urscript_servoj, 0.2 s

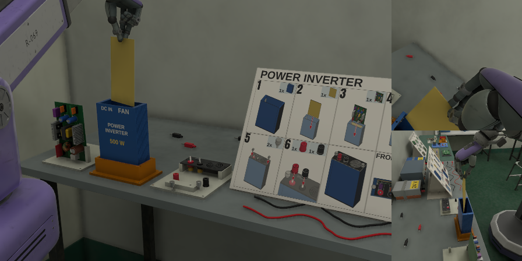R joints 0 108 164 -13 -72 22, 777 -17 365, 2 2 -100, 93 -37 1, 0, tips 15 43 121, 23 58 122, 7 53 123, -8 29 65, -17 31 57. Torso joints 628. Base. Camera -546 -453 535, 94 18 -29, 18 -98 -2
servoj([-0.0078, 1.8782, 0.164, -0.2204, -1.2601, 0.3902])
rq_move(255)
set_thumb([0.015, 0.043, 0.121])
set_index([0.023, 0.058, 0.122])
set_middle([0.007, 0.053, 0.123])
set_ring([-0.008, 0.029, 0.065])
set_little([-0.017, 0.031, 0.057])
set_torso([0.628])
set_base([0.000, 0.000, 0.0000])

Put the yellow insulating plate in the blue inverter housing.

servoj([0.0064, 1.8742, 0.166, -0.1696, -1.2329, 0.3097])
rq_move(254)
set_thumb([0.014, 0.052, 0.117])
set_index([0.022, 0.055, 0.121])
set_middle([0.006, 0.043, 0.118])
set_ring([-0.009, 0.029, 0.063])
set_little([-0.017, 0.031, 0.058])
